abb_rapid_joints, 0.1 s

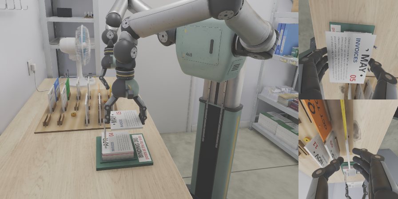R joints -12 122 5 136 -41 16 2, 412 -287 154, 18 30 -94, -85 52 1, 22, tips 0 -21 145, 23 19 147, 0 19 147, -23 19 146. L joints 115 6 -119 84 -67 27 -43, 564 14 136, 1 1 -100, 85 -52 0, 100, tips 0 61 145, 23 -57 147, 0 -57 147, -23 -57 147. Torso joints 774. Base. Camera 1026 614 485, -65 -68 -34, -73 68 3
T_ROB_R: MoveAbsJ [-11.8,121.7,5.2,135.9,-40.5,15.9,1.9], vmax, fine, tool0;
T_ROB_R: g_MoveTo 22.1;
T_ROB_R: Set_thumb [0.0,-20.7,145.3];
T_ROB_R: Set_index [23.0,19.1,146.8];
T_ROB_R: Set_middle [0.0,19.1,146.7];
T_ROB_R: Set_ring [-23.0,19.1,146.4];
T_ROB_L: MoveAbsJ [115.2,5.5,-118.7,84.3,-66.6,26.8,-43.4], vmax, fine, tool0;
T_ROB_L: g_MoveTo 100.4;
T_ROB_L: Set_thumb [0.0,60.8,145.2];
T_ROB_L: Set_index [23.0,-57.4,146.9];
T_ROB_L: Set_middle [0.0,-57.2,147.0];
T_ROB_L: Set_ring [-23.0,-57.1,147.0];
Set_torso [774.3];
Set_base [0.0,0.0,0.0];

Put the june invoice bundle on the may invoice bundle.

T_ROB_R: MoveAbsJ [-12.4,121.7,5.2,135.8,-40.3,15.6,1.6], vmax, fine, tool0;
T_ROB_R: g_MoveTo 21.9;
T_ROB_R: Set_thumb [0.0,-20.4,145.2];
T_ROB_R: Set_index [23.0,18.9,146.6];
T_ROB_R: Set_middle [0.0,18.2,146.7];
T_ROB_R: Set_ring [-23.0,18.7,146.8];
T_ROB_L: MoveAbsJ [115.2,5.1,-118.8,83.6,-66.6,27.0,-43.6], vmax, fine, tool0;
T_ROB_L: g_MoveTo 85.8;
T_ROB_L: Set_thumb [0.0,49.0,147.0];
T_ROB_L: Set_index [23.0,-49.8,147.8];
T_ROB_L: Set_middle [0.0,-50.4,147.8];
T_ROB_L: Set_ring [-23.0,-50.2,147.7];
Set_base [0.0,0.1,0.0];
